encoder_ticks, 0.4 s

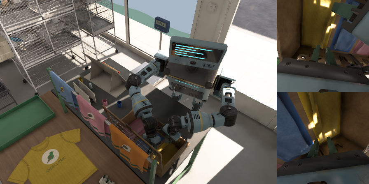R joints 131 15 -111 73 96 -47 -102, 674 -19 57, 36 33 -87, 25 87 43, 28. L joints 133 15 -101 77 106 -81 45, 570 40 95, -3 -9 -100, -26 -96 9, 21. Torso joints 339. Base. Camera 1262 180 1242, -62 -33 -72, -47 88 0
3533,2222,788,2879,3139,1513,885,28,3556,2220,896,2928,3253,1131,2556,21,339,0,0,2048

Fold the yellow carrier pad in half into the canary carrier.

3533,2222,788,2879,3139,1513,884,28,3515,2218,883,2932,3215,1165,2563,17,339,0,0,2048
